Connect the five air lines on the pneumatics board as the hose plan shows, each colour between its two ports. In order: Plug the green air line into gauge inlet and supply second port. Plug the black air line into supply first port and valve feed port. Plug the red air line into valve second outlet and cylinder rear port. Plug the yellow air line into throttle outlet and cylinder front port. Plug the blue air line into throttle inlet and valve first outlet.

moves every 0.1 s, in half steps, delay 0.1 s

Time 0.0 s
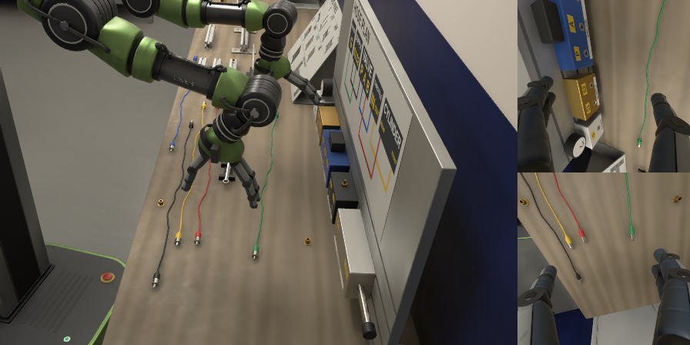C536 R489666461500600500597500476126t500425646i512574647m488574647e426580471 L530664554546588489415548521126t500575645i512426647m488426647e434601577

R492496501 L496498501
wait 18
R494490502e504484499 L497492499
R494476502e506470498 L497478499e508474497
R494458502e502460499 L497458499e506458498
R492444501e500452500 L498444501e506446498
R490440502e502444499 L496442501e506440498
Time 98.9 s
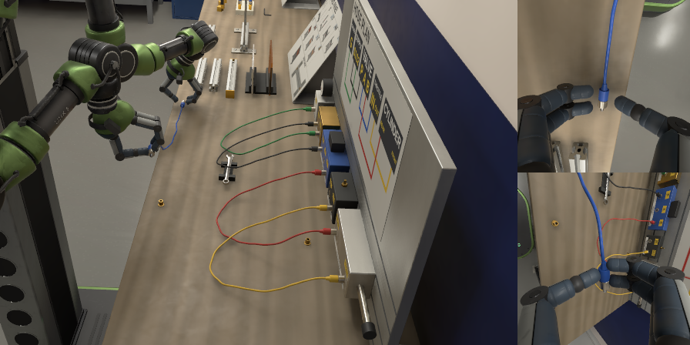C536 R451658485564575515573434517008t500488628i512512630m488513630e392629405 L448705627501600500400501502025t500522630i512480631m488480631e414638558

L497522499501500502500
L499516498
hold
L500506500
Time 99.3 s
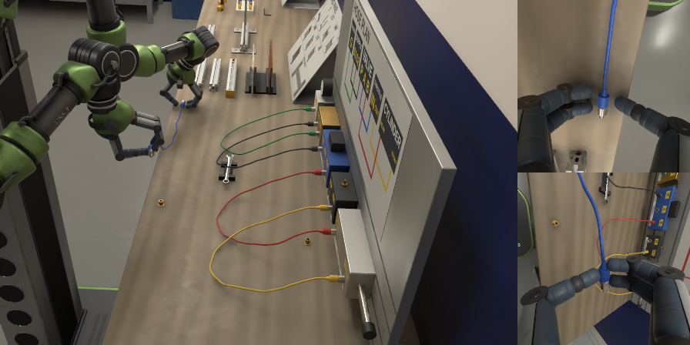C536 R451658485564575515573434517008t500488628i512512630m488513630e392629405 L448708627500600500400500502025t500522629i512480631m488480631e415638559

hold
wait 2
L499500498t500496500i500504500m500504500
Li500505500m500505500
Lt500496500i500505500m500505500
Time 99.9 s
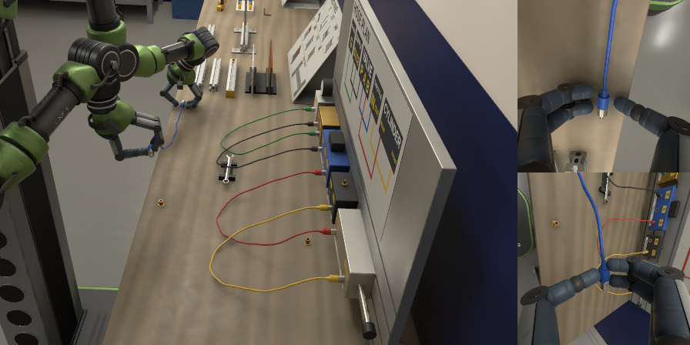C536 R451658485564575515573434517008t500488628i512512630m488513630e392629405 L448708627500600500400500502020t500519629i512482631m488482631e415638559

L499502498t500496501i500505500m500505500
Lt500496501i500505500m500505500
Lt500496501i500505500m500505500
Ri500495497 Lt500495500i500505500m500505500
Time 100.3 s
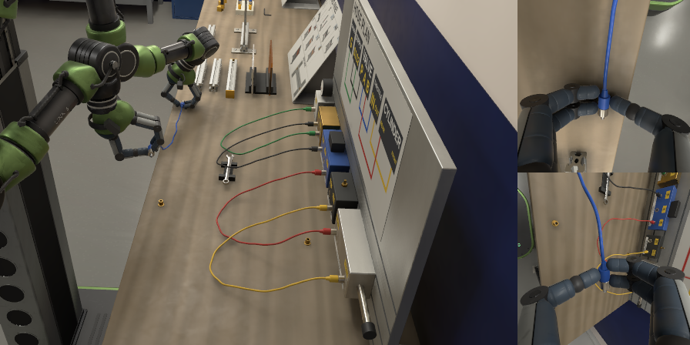C536 R451658485564575515573434517008t500488628i512512630m488513630e392629405 L448708627500600500400500502010t500515629i512488631m488487631e414638559

Lt500499500i500501500m500501500
Lt500497498i500502498m500502498
Lt500495497i500504497m500504497
Lt500493496i500505497m500506497
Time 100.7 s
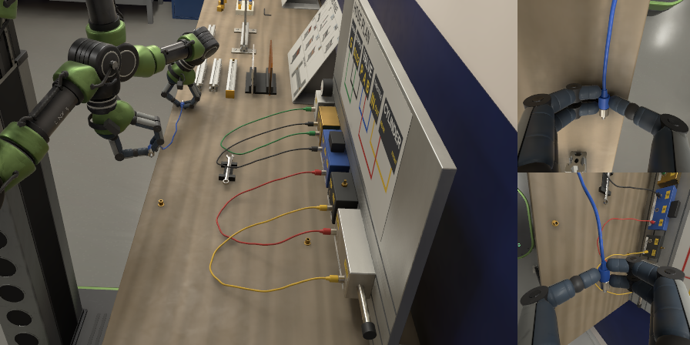C536 R451658485564575515573434517008t500488628i512512630m488513630e392629405 L448708627500600500400500502008t500514629i512489630m488488631e414638559

hold
hold
hold
L498500501
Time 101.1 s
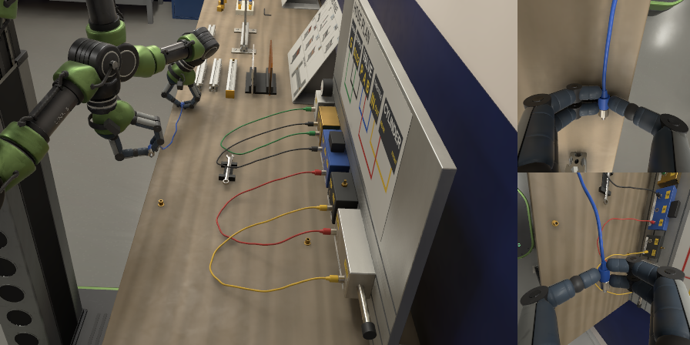C536 R451658485564575515573434517008t500488628i512512630m488513630e392629405 L448708627500600500400500502008t500513628i512489630m488488631e414638558

L498496501
L498488501
R502500499 L499478498499500498500
R512500504501494502500 L498466494497502492500
R528502511503488501500 L498456490494504483500
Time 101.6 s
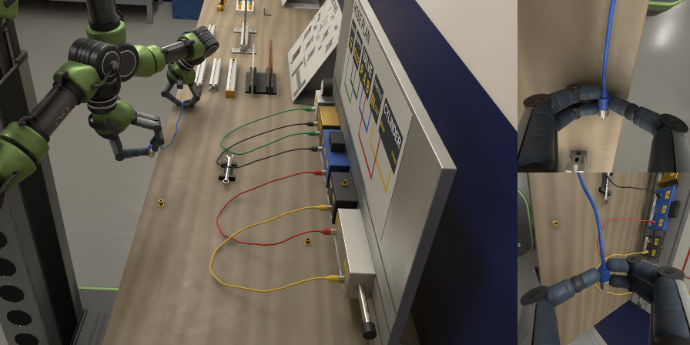C536 R451658485564575515573434517008t500488628i512512630m488513630e392629405 L448707627500600500400500502008t500513628i512489630m488488631e414638558

R547504517504480501500 L498438482490506472500
R565504521506474500500 L498420477488510462500
R577502519506468500500 L498404471490516455500
R586498513508466499500 L498392467493520451500
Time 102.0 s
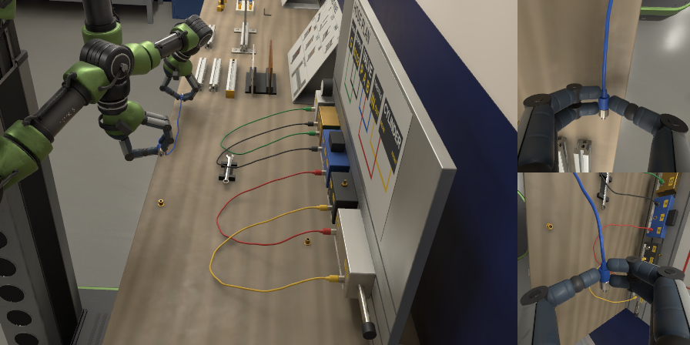C536 R457659487562575522572434522008t500488628i512512630m488513630e389630411 L448699625512599496401512504008t500513628i512489630m488488631e411638555

R588496502508466497500 L510384456498526454500
R591496492507466495500 L524382449504530458500
R589492482508466493500 L552392438509532467500
R590490471507466491500 L579410431514534476500
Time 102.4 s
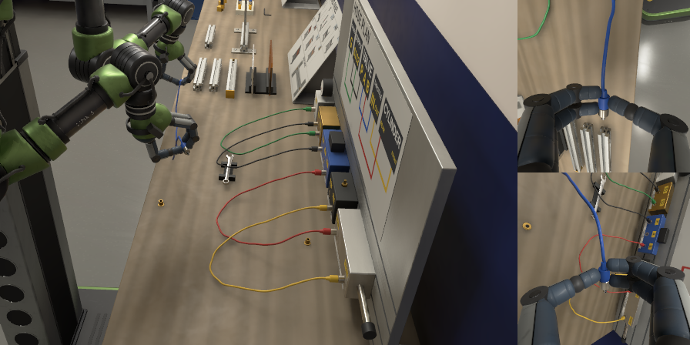C536 R472659489557574537566433533008t500488628i512512630m488513630e388634426 L451680618537593491409538518008t500513628i512489630m488488631e406638545

R586488462507466491500 L602432422517530483500
R583488453505466490500 L614452416519528489500
R579488443502466489500 L616464409520526491500
R575490438500468489500 L616470402520524491500
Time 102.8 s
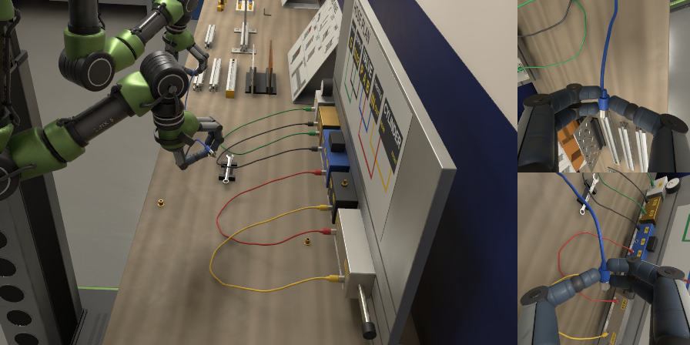C536 R485657484552569550556428541008t500488628i512512630m488513630e392636436 L466669607543590493417542535008t500513628i512489630m488488631e401637543

R572496435498468488500 L608472393521524488500m500506497
R568502437495468491500 L599470385520522486500
R565512444491468493500 L590470378518522485500
R562520454488468496500 L579468373517522483500
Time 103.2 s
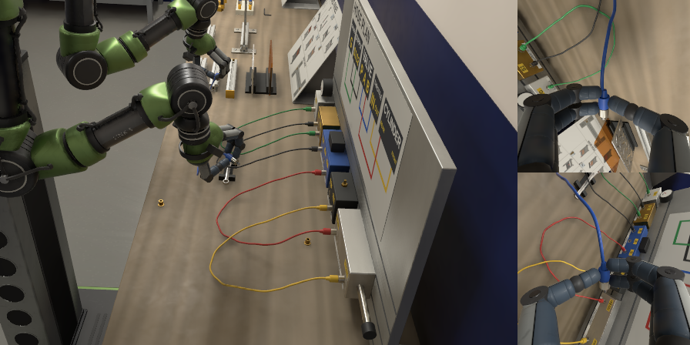C536 R495656476547567557546426549008t500488628i512512630m488513630e398638440 L481666593546589497423541548008t500513628i512489630m488488631e398637546

R559530470483470500500 L569468368515522482500
R557536486479472501500 L561468363512524481500
R552542502478472504500 L555470360510526479500
R548544514476474504500 L552478357508530482500
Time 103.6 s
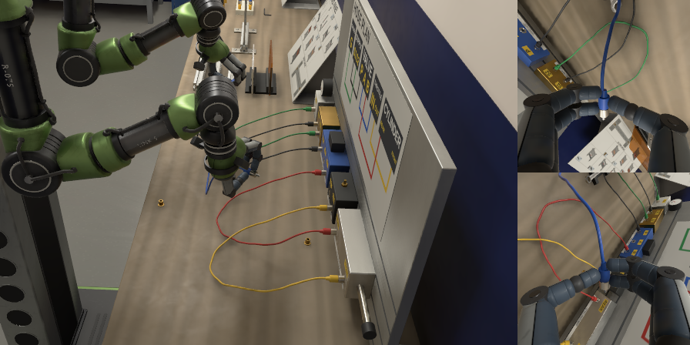C536 R505660471538571559536430561008t500488628i512512630m488513630e409638442 L493661574553585500433542561008t500513628i512489630m488489631e396637550

R547544523477474506500 L553494359507536489500
R544542528475476507500 L555510365506542498500
R543538531475476507500 L559530381507546506500
R541534532475476507500 L562542401507548514500
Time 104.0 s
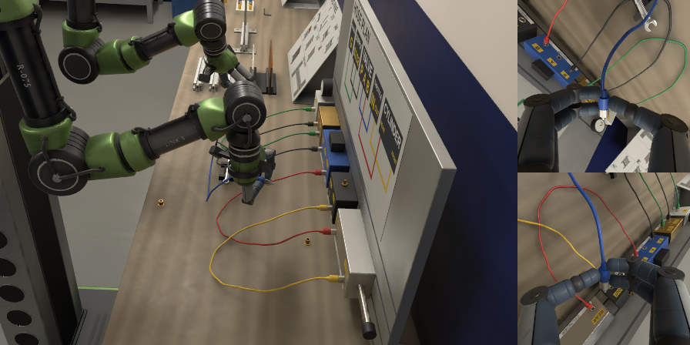C536 R513668474526580554527440575008t500488628i512512630m488513630e423637445 L503659551558581493449543575008t500513628i512489630m488488631e402638554

R538532533477474506500 L560552420508548521500
R536528534477474506500 L558554438507548525500
R532524535477474506500 L555552448506546528500
R532522535477474506500 L554548455507546530500
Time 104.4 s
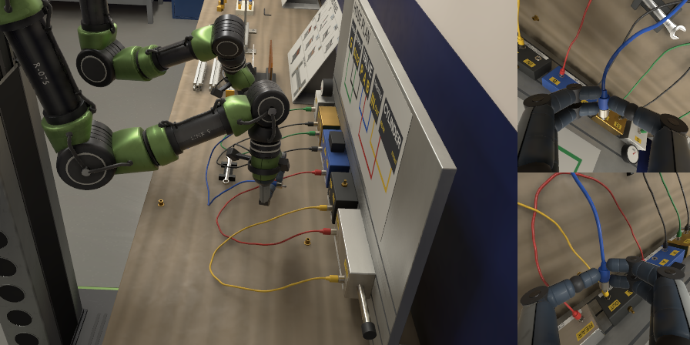C536 R519674479516587546518451585008t500488628i512512630m488513630e432636448 L512667538545587483465535587008t500513628i512489630m488488631e414638552

R530520536477474506500 L553542457507544530500
R532520535477474506500 L549538461507544530500
R535520536477476506500 L548534461507544530500t500495498m500506496
R540522539477476506500 L548532463505546530500
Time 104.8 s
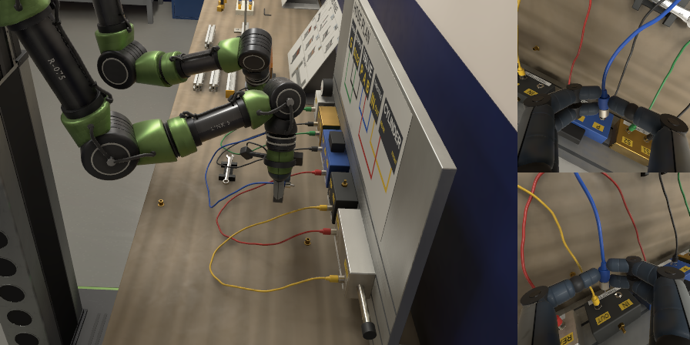C536 R523677483508592538509461592008t500488628i512512630m488513630e439633452 L519673532529593478479528594008t500513628i512489630m488488631e425637549

R550530537476476504500 L558538466505546530500
R557538534478478504500 L570544470504542528500
R556542524484482504500 L575552477504534522500
R550540516t500505498m500494497 L573552484503524514500
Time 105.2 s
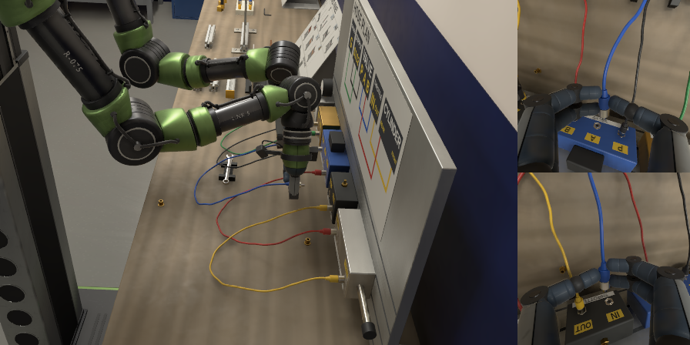C536 R530682489501596527498473596008t500488628i512512630m488513630e449629458 L527679527508597476498524597008t500514629i512489630m488489630e440633545

R538532505 L557546492
R526522501 L541534496501506502500
R515514499 L523520498
L510510498
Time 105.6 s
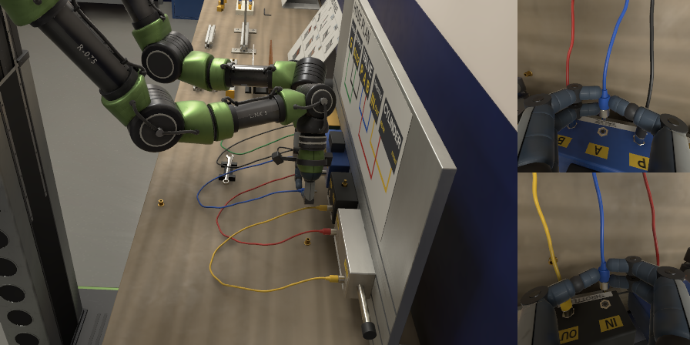C536 R537688491498597523494476597008t500487629i512511630m488512630e456624462 L537687525499597477507523597008t500514629i512489630m488489630e452628542

hold
L500500500
R497498499
hold
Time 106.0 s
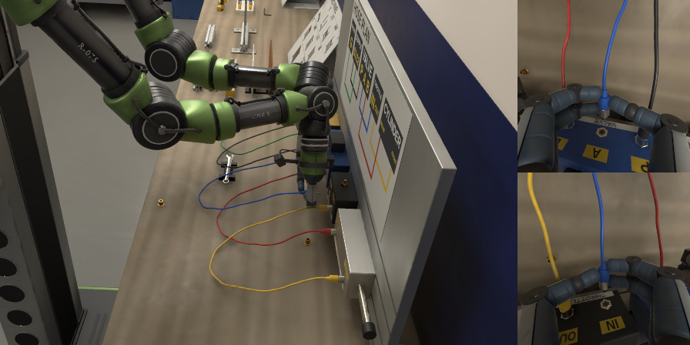C536 R538688491499597524494476597008t500487629i512511630m488512630e458623462 L539689525499597477507523597008t500514629i512489630m488489630e454627542

hold
R509498501499498498500 L508496497498502501500
R520498501499496498500 L518494496t500494497m500505498
R526498501 L524494496
R523498500499498498500 L521496499
R515498499 L513498500
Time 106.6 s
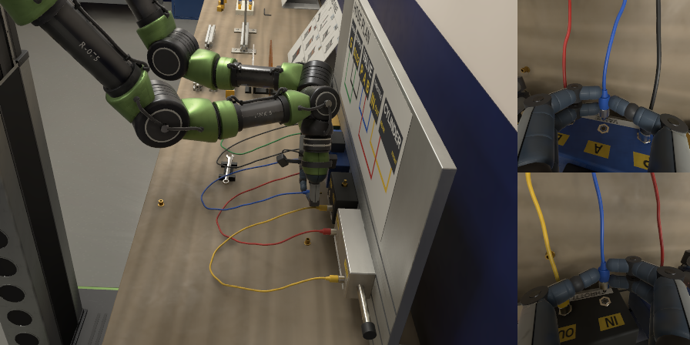C536 R540688491499597523492477597008t500487629i512511630m488512630e459622463 L541688525498597476508524597008t500514629i512489630m488489630e456626541

hold
Rt500506496m500495498
hold
hold
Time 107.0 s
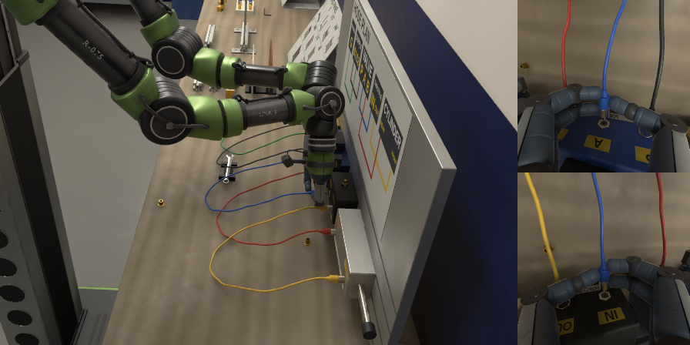C536 R542688491500597523492477597008t500487629i512511630m488512630e461621463 L542688525498597476508524597008t500514629i512489630m488489630e458625541

hold
hold
L498500501
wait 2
R506498500 L507498502
R515498499 L515498501
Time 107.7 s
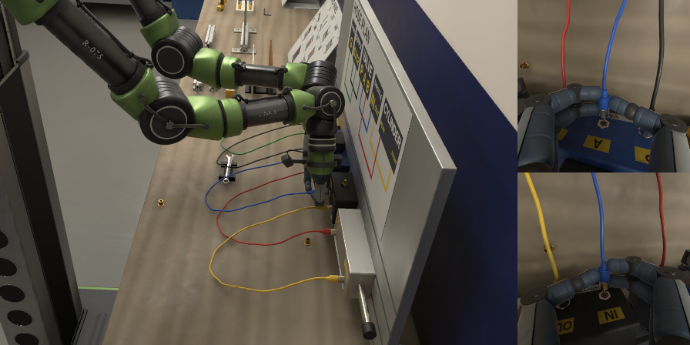C536 R542688491500597523492477597007t500487629i512511630m488512630e461621463 L542688525498597476508524597008t500514629i512489630m488489630e458625541

R516498498
R510498498
R502498499
L500498500
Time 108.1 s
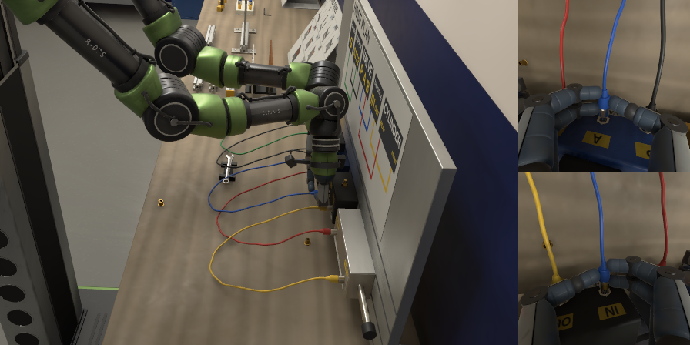C536 R544689491500597523492477597007t500487629i512511630m488512630e463619463 L544688525498597476508524597007t500514629i512489630m488489630e460623541

hold
hold
hold
hold
R502498499t500510494i500493497m500492496 L502498499t500490493i500507496m500508496
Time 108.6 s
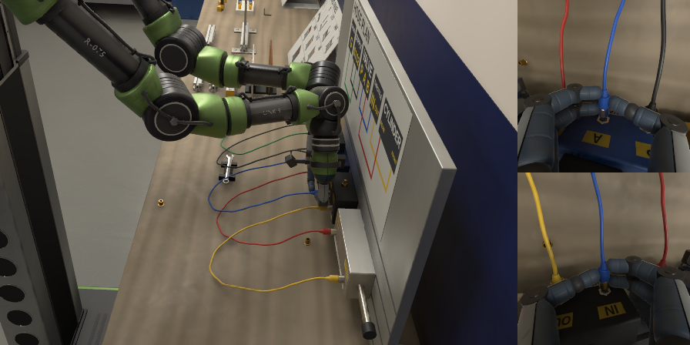C536 R544688491500597523492477597007t500487629i512511630m488512630e463619463 L544688525498597476508524597008t500514629i512489630m488489630e460623541

R504498501501502497500t500513491i500491495m500489494 L506498498502498499500t500487491i500510495m500510495
R509498501i500490495 L508498499t500487491
R511498500 L512498498i500510495m500511495
R515496499 L515498499499498498500
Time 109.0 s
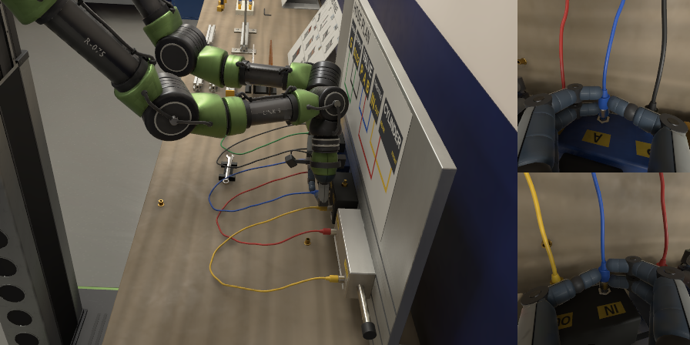C536 R545688491501597523493477597006t500488628i512511630m488512630e464619464 L545688525499597477507523597006t500512628i512490630m488489630e461623541

R517496500 L519496499
R521496499 L522496501
R523496500 L523496500
R525496499 L525496499
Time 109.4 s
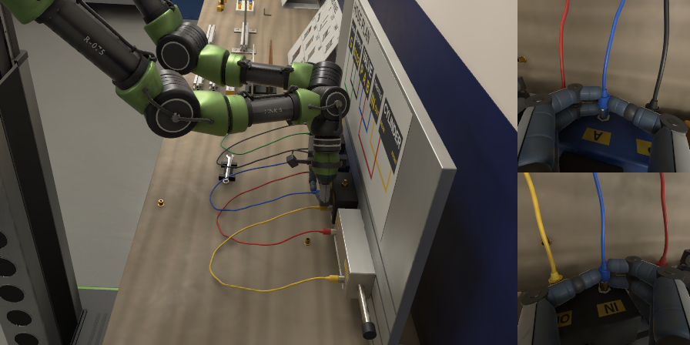C536 R545688491500597523493477597006t500488628i512511630m488512630e465618464 L546688525499597477507523597006t500512628i512490630m488489630e462622540

R530496500 L530496500
R530496500 L530496500
R525496499 L525496499
hold
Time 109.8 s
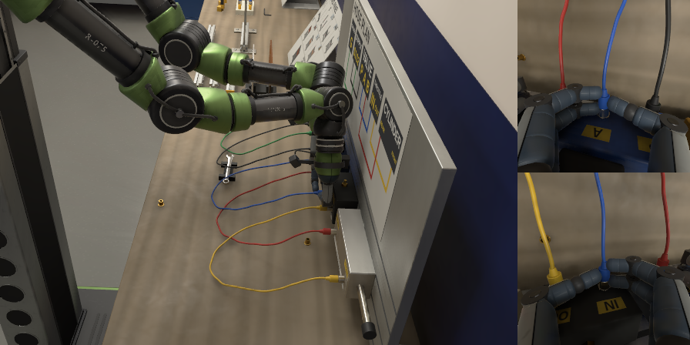C536 R547689491500597523493477597006t500489627i512511630m488512630e467616464 L547688525499597477506523597006t500512628i512490630m488489630e464620540

R523496500 L523496500
R515496499 L515496501
R506496500 L506498500
R497496499 L498498501
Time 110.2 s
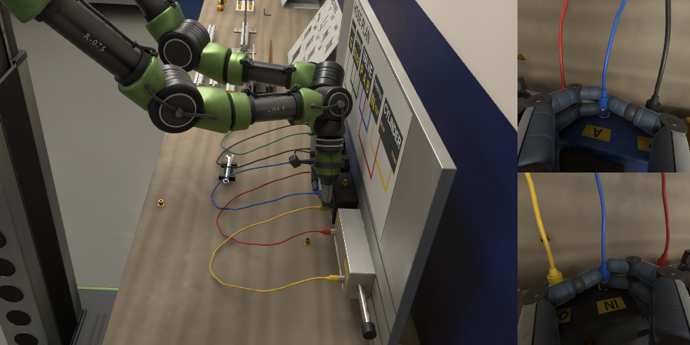C536 R547689491501597523492477597006t500489627i512511630m488512630e467616464 L547688525499597477507523597006t500512628i512490630m488489630e464621540

R491498499 L494498500
L491498499
hold
hold
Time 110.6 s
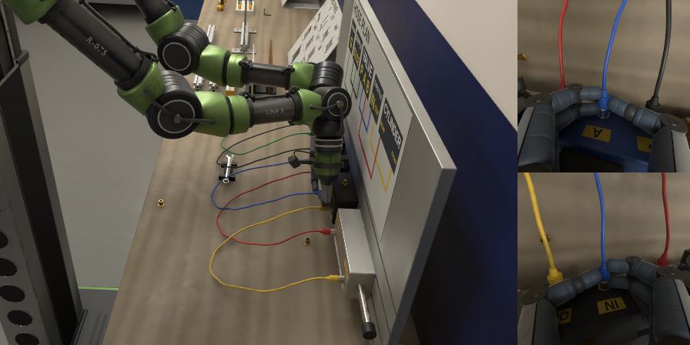C536 R547689491501597524493477597006t500489627i512511630m488512630e465618464 L547688525500597476507524597006t500512628i512490630m488489630e462622541

hold
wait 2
R496498499 L497498499m500511494
R497496499t500507495i500494496m500494496 L500498500t500492495i500506497m500507496
R499496498t500499500i500502499m500501499 Lt500500499i500498499m500499498
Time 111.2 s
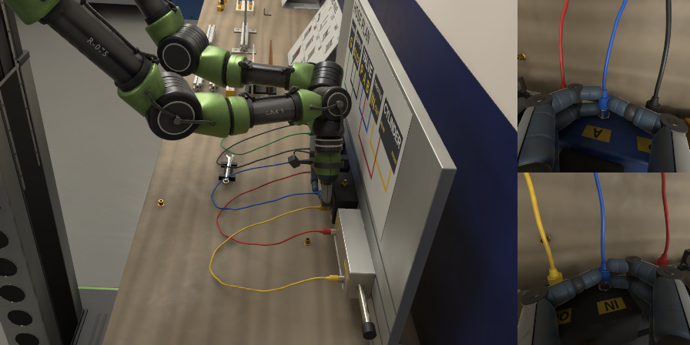C536 R547689491501597524493476597006t500489627i512511630m488512630e464618464 L547688525500597476506524597006t500512628i512490630m488489630e461623541

R499494498t500493502i500507501m500506501 L498494501t500506502i500492501m500493500
R499488496t500492502i500507501m500507501 L499488503t500507502i500491501m500492501
R496478495t500492502i500506501 L498478505t500507502m500493501
R490468491t500497501i500503500m500503500 L488466509t500503500i500497500m500497500
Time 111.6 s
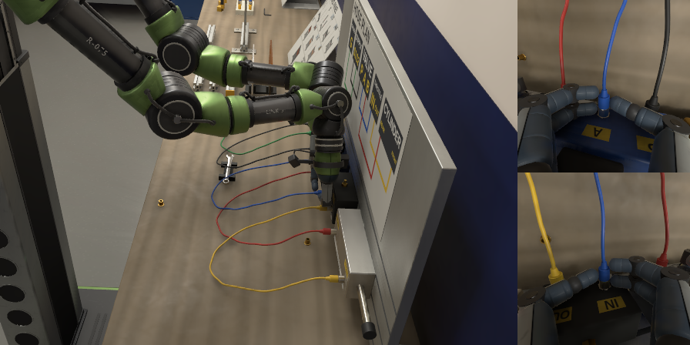C536 R546688491501597524493477597018t500482629i512517631m488517631e464618463 L547688525499597476506524597018t500518629i512483631m488483631e461622541

R479460489i500501500m500501500 L475454513t500501500
R457452482503504501500 L446444522501496502500m500501500
R435446475507506502500 L418440532501492502500
R416450467512508504500 L394448541493490505500
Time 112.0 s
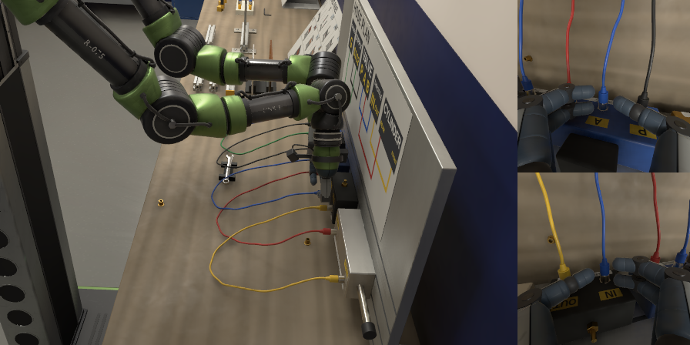C536 R544683489501597524493476597022t500480630i512519631m488519631e461621462 L544682527500597477506523597022t500520629i512481631m488481630e458624542

R403456463517508505500 L381458548485490505500
R398468461524508506500 L384474549474492510500
R397476457528506507500 L393484550465492510500
R401482455534504507500 L406490545457496509500
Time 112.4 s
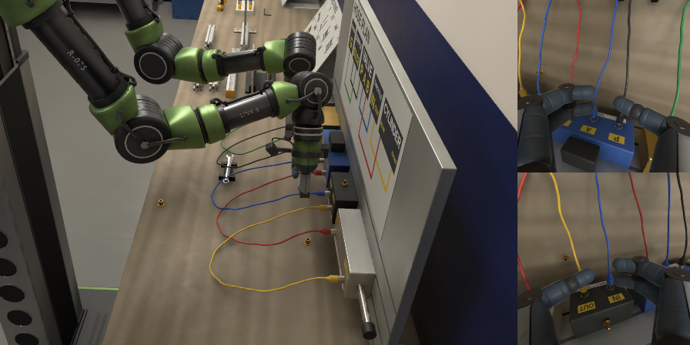C536 R529675484501595533498467595022t500480630i512519631m488519631e446630454 L526675534499595469500531595022t500520630i512481631m488482631e441633548

R405484456536502506500 L415490542453496506500
R408482459538502505500 L421486535452498503500
R410478465539500503500 L422478531451500501500
R410472469540500500500 L423470524452500496500
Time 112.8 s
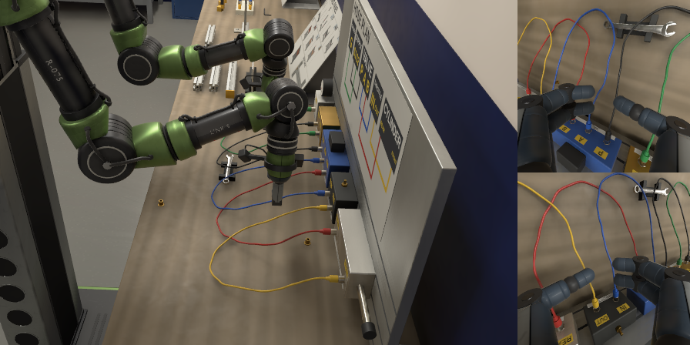C536 R517673478499588547501453588022t500480630i512519631m488519631e436635448 L514674539497586450497550587022t500520630i512481631m488482631e432636553

R411468473540500498500 L425466521453500494500
R422468479535500496500 L435466515459500494500
R437470485526500497500 L447470511468500493500
R459480492518498498500 L466478506479500495500
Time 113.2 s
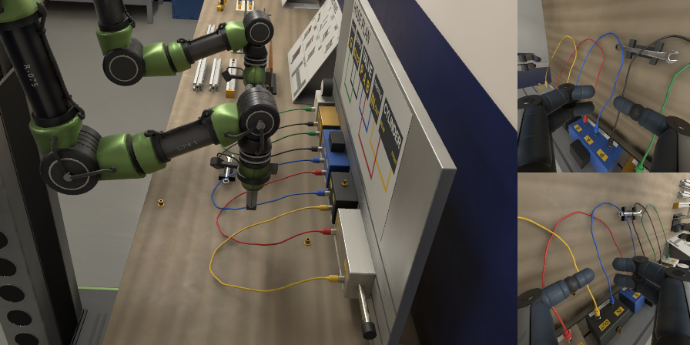C536 R503668474500575566501434575022t500480630i512519631m488519631e419638443 L502668542499570429499571570022t500520630i512481631m488482631e420638555

hold
R491494499
hold
R497498499500500500500 L497498499
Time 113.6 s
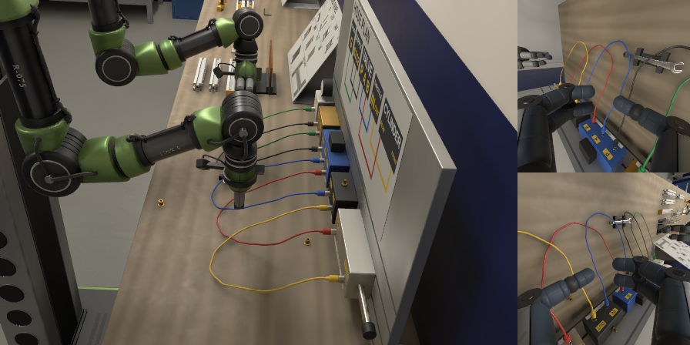C536 R499666473500571570500430571022t500480630i512519631m488519631e417638443 L499666543501565424500576565022t500520630i512481631m488482631e418638555

hold
hold
hold
hold
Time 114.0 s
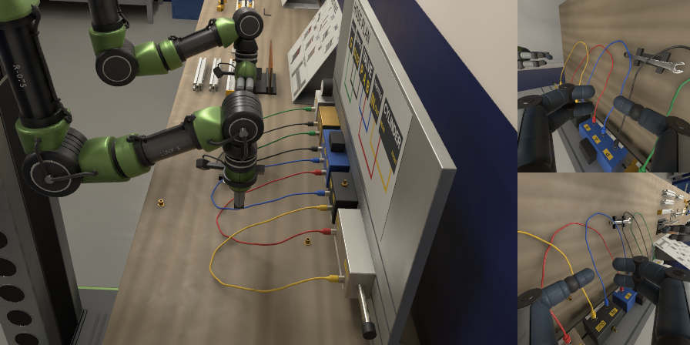C536 R499666473500571570500430571022t500480630i512519631m488519631e417638443 L499666543500565424500576565022t500520630i512481631m488482631e418638554

hold
hold
hold
hold
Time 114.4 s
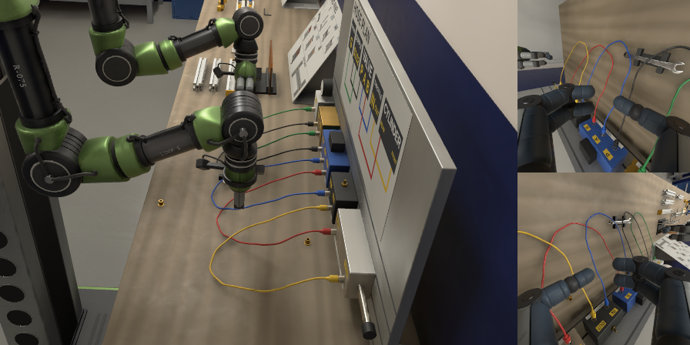C536 R499666473500571570500430571022t500480630i512519631m488519631e417638443 L499666543500565424500576565022t500520630i512481631m488482631e418638554

hold
hold
hold
